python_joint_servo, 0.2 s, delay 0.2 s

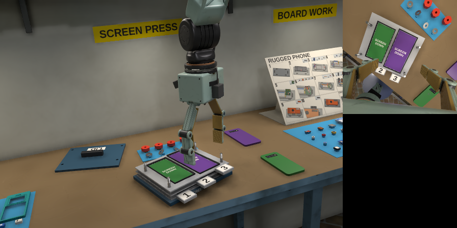R joints 83 30 118 1 32 -28, 110 -646 885, 1 0 -100, -83 -56 0, 153. Torso joints 27. Base. Camera 442 106 1277, -29 -91 -31, -94 33 -9
arm.servo_j([1.450, 0.519, 2.060, 0.010, 0.559, -0.482])
arm.gripper.move(0.153)
torso.move(0.027)
base.move(0.000, 0.000, 0.000)

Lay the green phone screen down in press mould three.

arm.servo_j([1.611, 0.498, 2.114, 0.008, 0.534, -1.076])
